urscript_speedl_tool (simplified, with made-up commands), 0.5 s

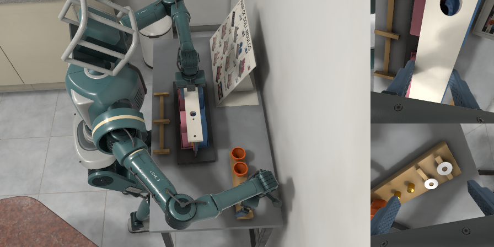R 141 1314 519, -29 95 10, -31 1 -95, 110. L -37 1191 916, 0 100 0, 100 0 7, 56. Base. Camera 1378, -4 84 55, 100 5 0

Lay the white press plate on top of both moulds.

right: speedl(in_tool([0.002, 0.000, 0.003, 0.00, 0.00, 0.00]), a=5)
right: rq_move(100)
left: speedl(in_tool([0.000, 0.000, 0.012, 0.00, 0.00, 0.00]), a=5)
left: rq_move(149)
set_base([0.000, 0.000, 0.000])
